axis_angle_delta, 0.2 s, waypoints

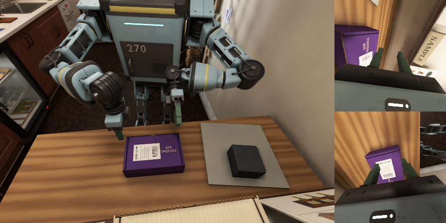R 496 -39 1017, -1 -1 -100, -99 -17 1, 60. L 447 177 1025, 88 16 -44, 43 9 90, 40. Base. Camera 819 153 1495, -67 -4 -74, -8 100 2

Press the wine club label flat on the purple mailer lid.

done
